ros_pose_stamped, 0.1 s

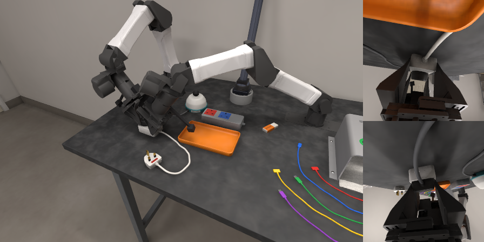R 366 -284 844, 4 67 -74, -100 3 -2, 49. L 369 -217 822, -1 -62 -78, 100 -3 0, 59. Camera 854 188 1297, -69 -42 -58, -48 87 -6
right_pose: {position: {x: 0.3663, y: -0.2838, z: 0.8440}, orientation: {x: -0.652, y: 0.668, z: 0.243, w: 0.265}}
right_gripper: {position: 0.0488}
left_pose: {position: {x: 0.3688, y: -0.2169, z: 0.8218}, orientation: {x: 0.677, y: 0.658, z: -0.235, w: 0.231}}
left_gripper: {position: 0.0594}

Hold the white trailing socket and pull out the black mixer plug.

right_pose: {position: {x: 0.3658, y: -0.2828, z: 0.8459}, orientation: {x: -0.650, y: 0.669, z: 0.248, w: 0.264}}
right_gripper: {position: 0.0388}
left_pose: {position: {x: 0.3681, y: -0.2160, z: 0.8218}, orientation: {x: 0.677, y: 0.658, z: -0.235, w: 0.230}}
left_gripper: {position: 0.0494}
